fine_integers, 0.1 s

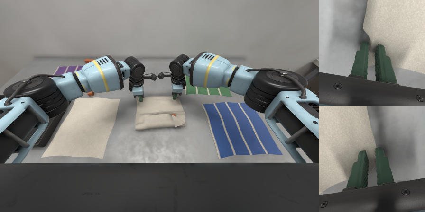R 600 -89 813, 1 0 -100, 100 -4 1, 13. L 584 105 813, 1 0 -100, -100 -10 -1, 12. Base. Head 0 55. Camera 180 0 1312, 57 0 -82, 0 -100 0
59993,-8906,81326,22600,21780,99,1318,58413,10543,81329,-23266,21070,-79,1190,0,0,0,-13,9601

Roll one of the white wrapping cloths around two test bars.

59897,-8997,80976,22597,21788,64,924,58335,10635,80928,-23230,21037,46,905,5,10,0,-1,9593
